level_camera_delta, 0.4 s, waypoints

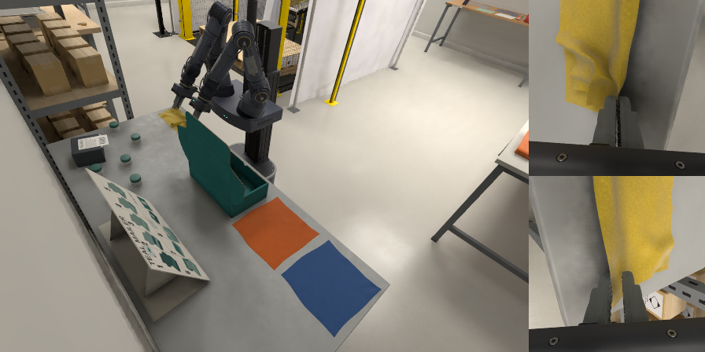R -412 859 1403, -41 84 -36, -62 -55 -57, 11. L -291 858 1273, -40 84 -37, 62 54 56, 2. Base. Camera 885, 7 69 72, 99 -10 0

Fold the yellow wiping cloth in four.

R500500500500500500504 L500501499500500500513 B500500500
